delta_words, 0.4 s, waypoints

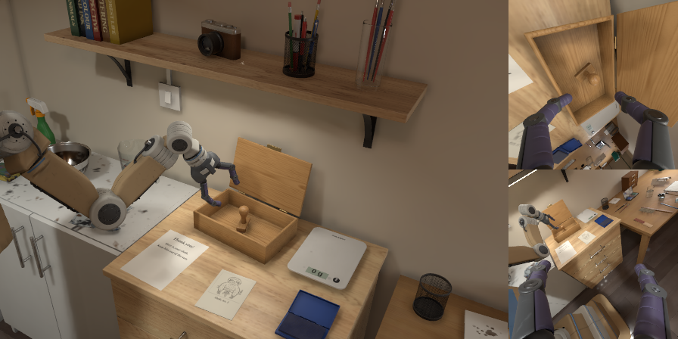R -410 518 500, 67 54 50, 37 35 -86, 126, tips 0 -74 146, 0 74 147. L -55 737 1121, 51 83 21, 60 -52 61, 66, tips 0 41 146, 0 -41 147. Camera 889, 2 51 86, 100 -3 0

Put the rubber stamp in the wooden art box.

R right 0 tipaway 0 L left 29 up 24 near 12 tipaway 1 tipright 1 open 1t500501500i500500500
